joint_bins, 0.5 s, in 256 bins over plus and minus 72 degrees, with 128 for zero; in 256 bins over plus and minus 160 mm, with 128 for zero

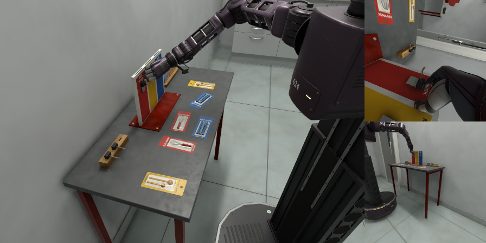R joints 90 79 -128 87 -127 -18 145, 530 -424 988, 80 -31 -51, 38 92 4, 23, tips 13 15 105, 11 63 105, 5 37 62, -8 34 55, -18 33 50. Torso joints 747. Base. Camera 454 470 1459, -6 -78 -62, -100 9 -1

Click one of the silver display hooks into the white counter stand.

141 133 121 135 117 134 139 75 128 128 128 129 128 128 128 128 128 128 128 128 128 128 128 128 128 128 128
